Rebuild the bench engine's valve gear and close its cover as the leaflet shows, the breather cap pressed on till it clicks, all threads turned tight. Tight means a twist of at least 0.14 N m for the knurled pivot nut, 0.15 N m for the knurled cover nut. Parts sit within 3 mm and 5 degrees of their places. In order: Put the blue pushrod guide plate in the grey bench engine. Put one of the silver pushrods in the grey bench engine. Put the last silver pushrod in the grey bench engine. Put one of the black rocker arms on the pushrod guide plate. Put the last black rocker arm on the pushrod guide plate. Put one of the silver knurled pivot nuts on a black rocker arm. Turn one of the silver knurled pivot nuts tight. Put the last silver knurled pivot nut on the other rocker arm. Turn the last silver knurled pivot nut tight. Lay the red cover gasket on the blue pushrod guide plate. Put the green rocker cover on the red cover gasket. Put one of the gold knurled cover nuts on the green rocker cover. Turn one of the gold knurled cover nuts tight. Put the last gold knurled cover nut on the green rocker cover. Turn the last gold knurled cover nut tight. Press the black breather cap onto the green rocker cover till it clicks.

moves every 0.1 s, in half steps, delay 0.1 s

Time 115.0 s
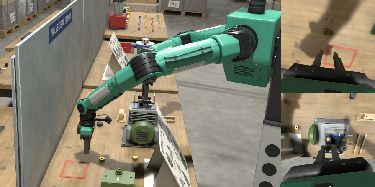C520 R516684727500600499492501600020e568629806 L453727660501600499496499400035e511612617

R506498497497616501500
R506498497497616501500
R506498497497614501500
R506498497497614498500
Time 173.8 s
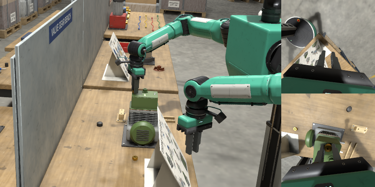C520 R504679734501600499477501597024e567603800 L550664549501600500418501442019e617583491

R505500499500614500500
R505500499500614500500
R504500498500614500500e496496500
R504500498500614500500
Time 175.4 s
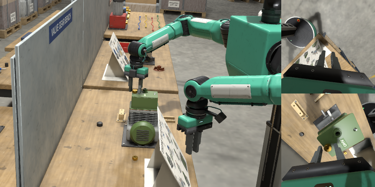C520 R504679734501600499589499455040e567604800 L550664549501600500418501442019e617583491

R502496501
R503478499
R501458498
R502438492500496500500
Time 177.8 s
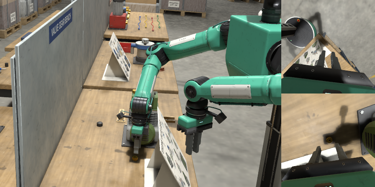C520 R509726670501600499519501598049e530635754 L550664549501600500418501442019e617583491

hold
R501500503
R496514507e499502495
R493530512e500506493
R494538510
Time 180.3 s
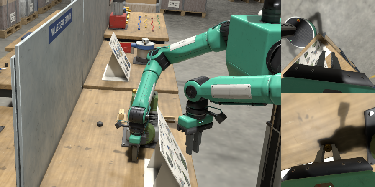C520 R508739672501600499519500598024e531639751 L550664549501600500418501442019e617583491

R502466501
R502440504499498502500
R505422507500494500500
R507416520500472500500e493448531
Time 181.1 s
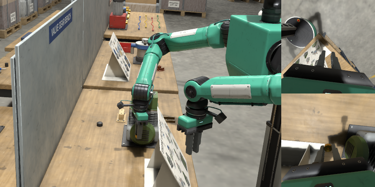C520 R510712681500600499468501595024e532623764 L550664549501600500418501442019e617583491

R519426555500406500500
R519426555500406500500e530442552
R521426556501406498500e534442552
R519424555501406498500e539450548
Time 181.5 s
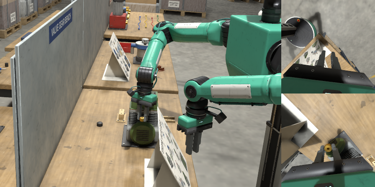C520 R514696693500600499413501549024e538611777 L550664549501600500418501442019e617583491

R519426555501406498500e547458551
R519426555500406500500e550460545
R519426555500406500500
R519426555502406501500
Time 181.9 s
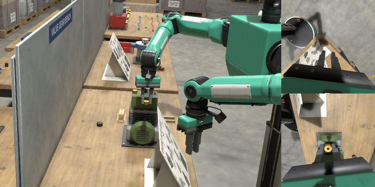C520 R518679705501600498402500479024e549600788 L550664549501600500418501442019e617583491

R520426553503406499500
R519426555501406498500
R517426554500406500500
R519442555500406500500
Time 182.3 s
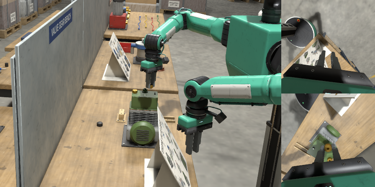C520 R522663718501600498441499420024e564595798 L550664549501600500418501442019e617583491

R521470556503408499500
R516510551503408499500
R513554540500406500500
R511570529500416500500
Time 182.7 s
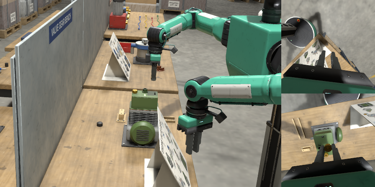C520 R525661729501600499508499400024e577595805 L550664549501600500418501442019e617583491

R508560521500434500500
R506536513502456501500
R504512505
R504500500499496502500
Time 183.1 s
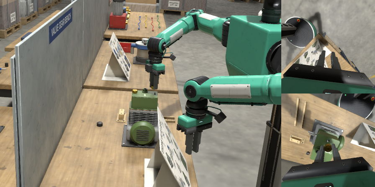C520 R527672733501600499549499413024e581597806 L550664549501600500418501442019e617583491

hold
R503498499500500500500
hold
R502500501
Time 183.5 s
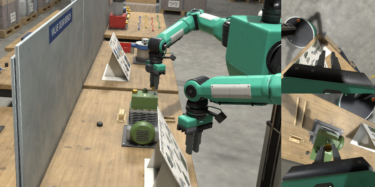C520 R527672733501600499549499413024e581597806 L550664549501600500418501442019e617583491

R508508502
R514518504
R512520503
R508516502
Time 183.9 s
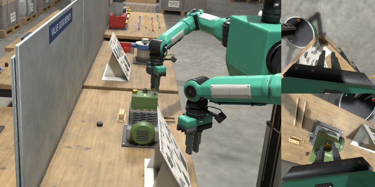C520 R528675733501600499549499413024e582597806 L550664549501600500418501442019e617583491

R504514500
R503514499
hold
hold
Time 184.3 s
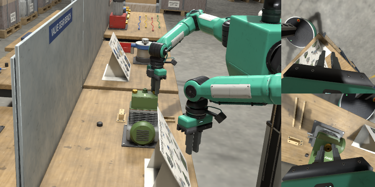C520 R529678734501600499549499413024e581597806 L550664549501600500418501442019e617583491

R504500498500528500500
R503500499500560500500
R503500499500584500500
R503500499500602500500
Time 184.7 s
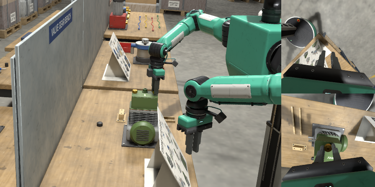C520 R529678734501600499521499402024e581597806 L550664549501600500418501442019e617583491

R503500499500608500500
R504500498500610500500
R504500498500612500500e493496500
R504500498500610500500
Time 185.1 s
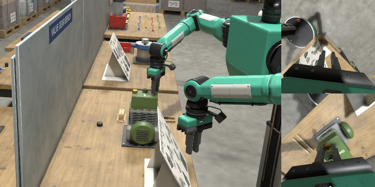C520 R529678734501600499442500418024e582597806 L550664549501600500418501442019e617583491

R504500498500610500500
R504500498500610500500
R504500498500610500500
R504500498498612499500
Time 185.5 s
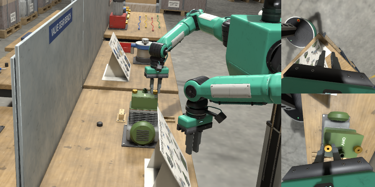C520 R529679734500600499401500488024e582597806 L550664549501600500418501442019e617582491

R504500498498612499500
R504500498500610500500
R502500497500610500500
R502500497498610499500
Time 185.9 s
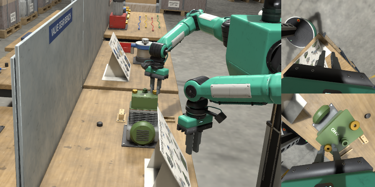C520 R529679734500600499425501566024e582597806 L550664549501600500418501442019e617582491

R502500497498610499500
R502500497498612499500
R502500497498610499500
R502500497498612499500
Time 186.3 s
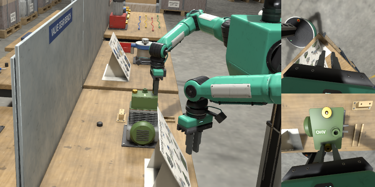C520 R529679734501600499500501600024e582597806 L550664549501600500418501442019e617582491

R502500497498612499500
R502500497498610499500
R502500497500610500500e496500500
R502500497500610500500
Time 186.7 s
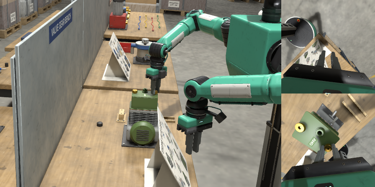C520 R529679734501600499575500567024e581597806 L550664549501600500418501442019e617582491

R502500497498610499500
R502500497500608500500
R502500497500592500500
R502500497500570500510
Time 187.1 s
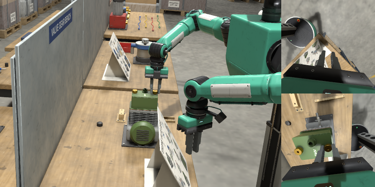C520 R529679734501600500600499492024e581597806 L550664549501600500418501442019e617582491

R502500497500540500500
R501500498499514502500
hold
R503498502500496500500
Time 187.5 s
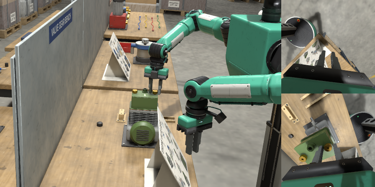C520 R528679733500600499594499467034e581598806 L550664549501600500418501442019e617582491

R503498502500470500500
R502498501500442500500
R503498499500414500500
R503498499500394500500
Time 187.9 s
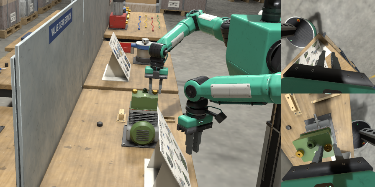C520 R529679734501600499600499498034e581597806 L550664549501600500418501442019e617582491

R503498499500386500500
R502498501500386500500
R502498501500386500500
R503498499499386502500e497500501
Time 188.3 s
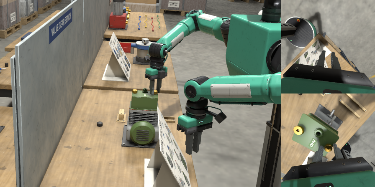C520 R529679734501600499566500575034e581598806 L550664549501600500418501442019e617582491

R501498498499386502500
R502498501500386500500
R502498501500386500500
R503498499499386502500e497500501
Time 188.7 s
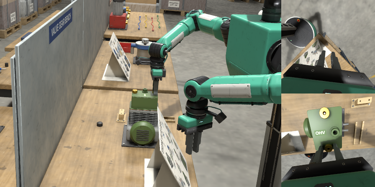C520 R529679734501600499485501599034e581598806 L550664549501600500418501442019e617582491

R503500499499386502500
R503498499500386500500
R502498501500386500500e496502500
R502498501500386500500e497500501
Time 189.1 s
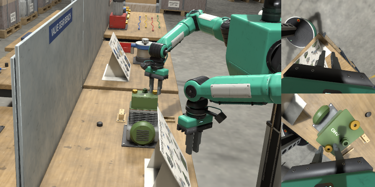C520 R529679733501600499415501552034e581597806 L550664549501600500418501442019e617582491

R503498499500386500500
R503498499500386500500
R502498501499386502500e497500501
R502500501500386500500
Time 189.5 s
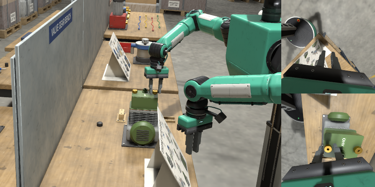C520 R529679734501600499406501467034e581597806 L550664549501600500418501442019e617582491

R503498499500386500500
R503498499500386500500
R502498501500386500500
R503500499500384500500
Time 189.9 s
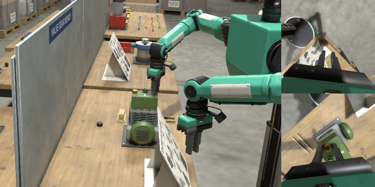C520 R529679734501600499464499407034e581597806 L550664549501600500418501442019e617582491

R503500499500386500500
R503498499500390500500
R502498501500404500500
R502498501500426500466
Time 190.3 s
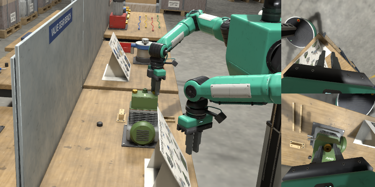C520 R529679733501600499547499412034e581598806 L550664549501600500418501442019e617582491

R503498499500460500500
R504498498e498498499
Re497496501
R504498498500500500500
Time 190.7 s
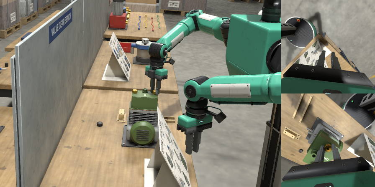C520 R529679734501600499568499426024e581597806 L550664549501600500418501442019e617582491

hold
hold
R504498498500530500500
R504498498500562500500
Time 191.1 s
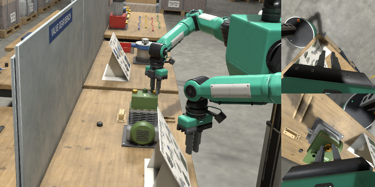C520 R529679734501600499566499425024e581597806 L550664549501600500418501442019e617582491

R504498498500588500500
R504498498500608500500
R504498498500616500500
R504498498500616500500
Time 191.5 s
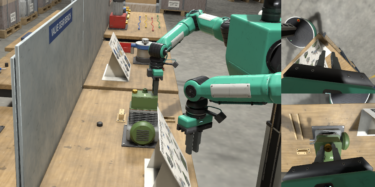C520 R529679734501600499501499400024e581597806 L550664549501600500418501442019e617582491

R504498498500616500500
R504498498500618500500
R504498498500618500500
R504498498500616500500
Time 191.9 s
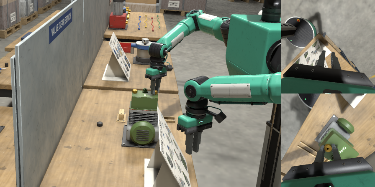C520 R529679734501600499424500435024e582597806 L550664549501600500418501442019e617582491

R502498497500616500500
R502498497500616500500
R502498497500618500500
R502498497500616500500
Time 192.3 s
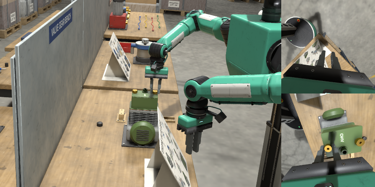C520 R529679734501600499401501517024e582598806 L550664549501600500418501442019e617582491

R502498497500616500500
R502498497500616500500
R502498497500618500500
R502498497500618500500
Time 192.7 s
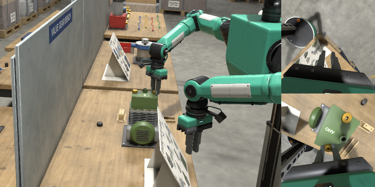C520 R529679734501600499450501586024e582598806 L550664549501600500418501442019e617582491

R502498497500616500500
R502498497500616500500
R502498497500616500500
R501498498500616500500
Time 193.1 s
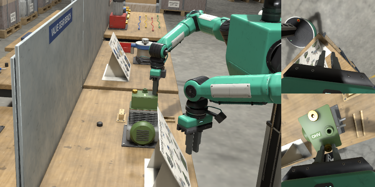C520 R529679734501600499535501594024e582598806 L550664549501600500418501442019e617582491

R501498498500616500500
R501498498500616500500
R501498498500616500500e494496499 Le499500502
R501498498498612499500
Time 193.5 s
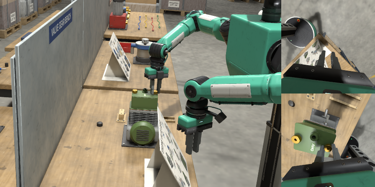C520 R529679734501600499595500532024e582598806 L550664549501600500418501442019e617582491

R501498498498594499500
R503498499500572500510
R503498499500542500500
hold
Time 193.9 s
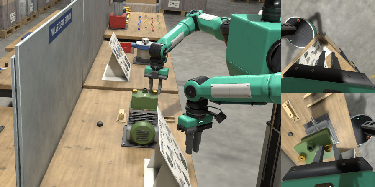C520 R529679734501600499595499469034e581597806 L550664549501600500418501442019e617582491

hold
R503498499500494500500
R503498499500470500500
R503498499500442500500
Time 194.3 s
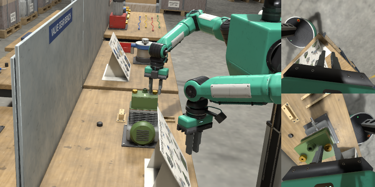C520 R529679733501600499596499472034e581597806 L550664549501600500418501442019e617582491

R502498501500414500500
R502498501500396500500
R503498499500388500500
R503498499499386502500
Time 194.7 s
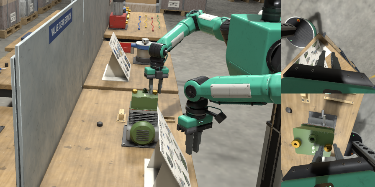C520 R529679734501600499592499539034e581598806 L550664549501600500418501442019e617582491

R503498499499386502500
R502498501500384500500
R500498500500386500500
R501498498499386502500
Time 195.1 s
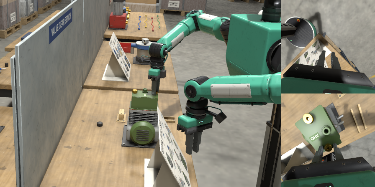C520 R529679734501600499529501596034e582598806 L550664549501600500418501442019e617582491

R503498499499386502500
R503498502500386500500
R502498501500386500500
R501498498499386502500
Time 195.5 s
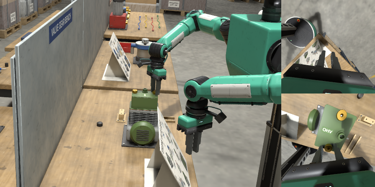C520 R529679734501600499445502583034e582598806 L550664549501600500418501442019e617582491

R503500499499386502500
R503500499500386500500
R503498499500386500500
R502498501500386500500
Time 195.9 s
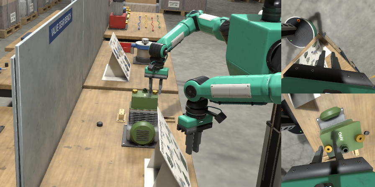C520 R529679733501600499401501510034e582598806 L550664549501600500418501442019e617582491

R502498501500386500500
R503498499499386502500
R503498499499386502500
R502498501500386500500
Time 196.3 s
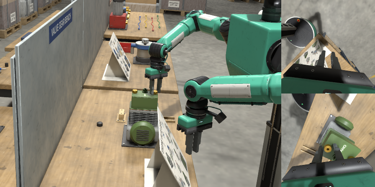C520 R529679733501600499428500430034e582598806 L550664549501600500418501442019e617582491

R502498501500386500500e494500499
R503498499500386500500
R503500499502386501500
R503500499499390502500
